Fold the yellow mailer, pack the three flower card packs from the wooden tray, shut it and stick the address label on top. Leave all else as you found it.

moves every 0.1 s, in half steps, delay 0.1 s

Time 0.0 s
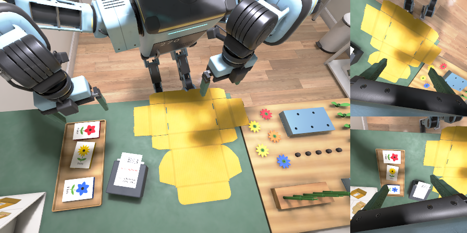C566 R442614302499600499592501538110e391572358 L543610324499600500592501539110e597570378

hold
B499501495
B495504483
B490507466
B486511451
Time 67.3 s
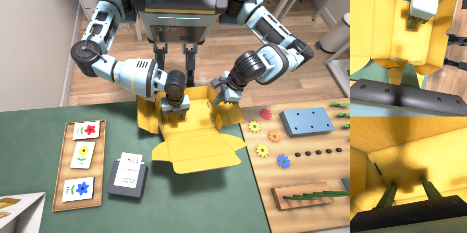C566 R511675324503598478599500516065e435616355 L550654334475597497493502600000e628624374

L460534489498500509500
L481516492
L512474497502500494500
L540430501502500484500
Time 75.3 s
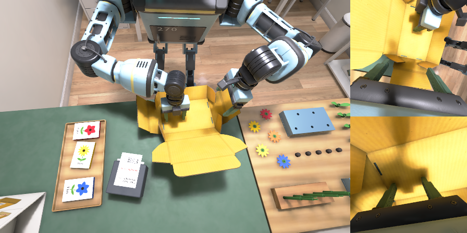C566 R511675324503598478599500516065e435616355 L554640328479598502486495599100e624613370

L520578458532506504500
L517586462526504502500
L506566482
L501540506499500502500
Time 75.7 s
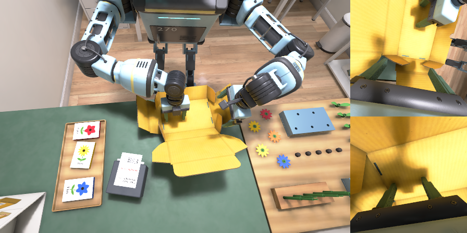C566 R511675324503598479599500516065e435616355 L556651323477596517489480597109e621618367

L497518523494500501500
L493504532493504499500
L491502538494508501500
L488506541499510502500
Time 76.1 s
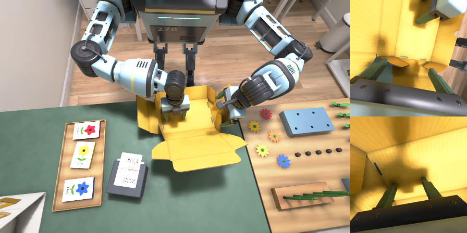C566 R511675324503598478599500516065e435616355 L556656327477596515490483598109e624621370

L487510540503512502500
L488514539506510502500
L491516534506508502500
L496518522494506501500
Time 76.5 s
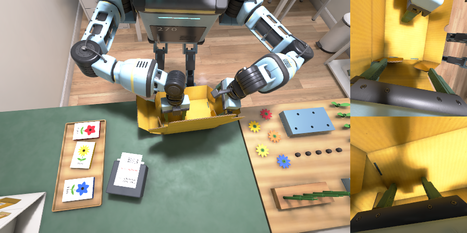C566 R511675324503598478599500516065e435616355 L553657336477596516497483599109e627623372

L497518508486504499485
L498516496491502498500
L498518486497498498471
L496522482498492499500
